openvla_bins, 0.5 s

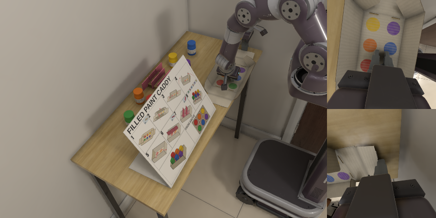R 427 -316 1476, 11 65 75, 47 -70 53, 0. L 324 -152 1350, 32 21 92, 87 32 -38, 16. Base. Camera 969, -10 -65 -75

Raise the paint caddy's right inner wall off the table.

126 125 122 126 117 118 0 128 128 128 128 128 128 44 128 128 128
